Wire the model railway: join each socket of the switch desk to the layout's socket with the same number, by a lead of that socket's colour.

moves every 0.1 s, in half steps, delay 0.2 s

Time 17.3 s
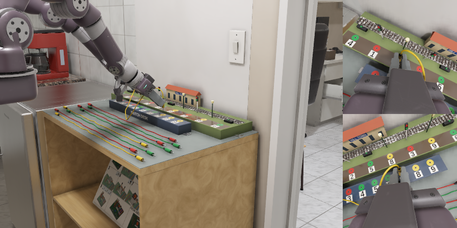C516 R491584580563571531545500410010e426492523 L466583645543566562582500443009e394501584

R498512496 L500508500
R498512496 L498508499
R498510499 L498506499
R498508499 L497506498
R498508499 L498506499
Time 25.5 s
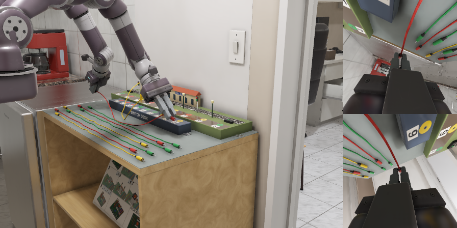C516 R500580538550575457585469543010e442479532 L415579647471573562435532431009e397478590

R516444552561536473500 L557444461509470432500
R519454554563538474500 L560454461505472431500
R520466557564538480500 L563464463499472432500
R521476559564538483500 L566474462493470431500
R522484558564538487500 L565484464489470433500
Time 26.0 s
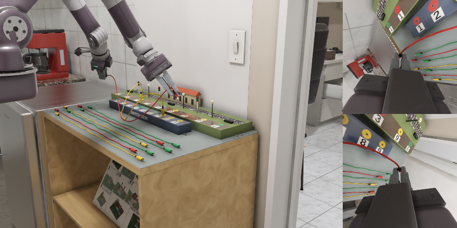C516 R504566551559579481578439488010e437469527 L430565638501576565486564425009e389467580

R522496558564538490500 L565494464484470434500
R523506556567538494500 L564504466480468436500
R522518553565538495500 L560516468477466437500
R520526549566536498500 L554526469473466439500
R517538543562534500500 L549538473473466443500
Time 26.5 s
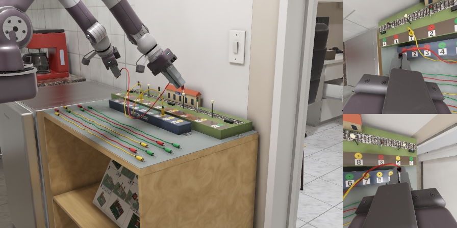C516 R510564567564577505557457431010e438475526 L447563629528576559543545422009e386471575

R514548536555530503500 L542548477474470452500
R512560529544524503500 L532558481479476462500
R508566520526514501500 L522562486487486477500
R505560511512506501500 L513556492493494488500
R502544504 L505544496
